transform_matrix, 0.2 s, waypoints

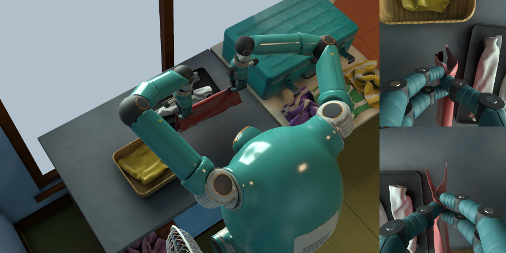R 435 -147 965, 0 6 -100, -100 2 0, 0, tips 0 -8 146, 12 5 146, -12 4 147. L 438 96 965, 1 0 -100, 100 -1 1, 0, tips 0 5 145, 12 -6 147, -12 1 144. Base. Camera -393 620 2466, 43 -29 -85, -53 -85 2
right matrix: -0.017 -1.000 0.005 0.435 -0.998 0.017 0.058 -0.147 -0.058 -0.004 -0.998 0.965; gripper: 0.000; thumb: 0.000 -0.008 0.146; index: 0.012 0.005 0.146; middle: -0.012 0.004 0.147
left matrix: 0.011 1.000 0.013 0.438 1.000 -0.011 0.002 0.096 0.002 0.013 -1.000 0.965; gripper: 0.000; thumb: 0.000 0.005 0.145; index: 0.012 -0.006 0.147; middle: -0.012 0.001 0.144
base: 0.000 0.000 0.000

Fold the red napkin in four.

right matrix: -0.018 -1.000 0.010 0.452 -0.998 0.019 0.057 -0.147 -0.058 -0.009 -0.998 0.963; thumb: 0.000 0.014 0.134; index: 0.012 -0.011 0.138; middle: -0.012 -0.014 0.138
left matrix: 0.011 1.000 0.016 0.454 1.000 -0.011 0.001 0.096 0.001 0.016 -1.000 0.962; thumb: 0.000 -0.014 0.134; index: 0.012 0.012 0.138; middle: -0.012 0.010 0.139
